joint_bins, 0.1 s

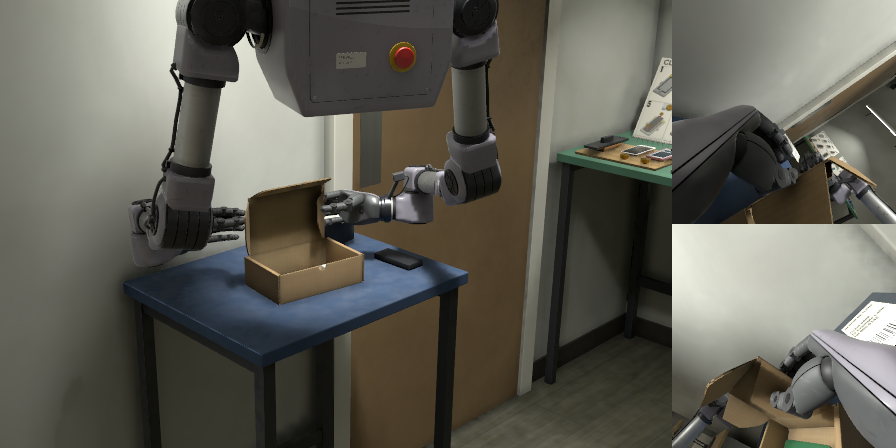R joints 6 12 72 106 -74 -11, 429 -103 144, -29 96 1, 96 29 -3, 18, tips 15 30 125, 22 63 125, 5 63 125, -12 63 122, -32 64 110. L joints -3 11 83 105 -63 -10, 414 86 144, -14 -99 1, -99 14 3, 19, tips 15 -29 125, 22 -63 125, 5 -63 125, -12 -63 122, -32 -64 109. Torso joints 645. Base. Camera -1457 590 796, 88 -34 -33, -36 -93 0

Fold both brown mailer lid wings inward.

127 125 130 125 129 129 47 128 128 128 128 128 128 128 128 128 128 128 128 128 128 128 128 124 129 124 129 129 46 128 128 128 128 128 128 128 128 128 128 128 128 128 128 128 128 128 128 128
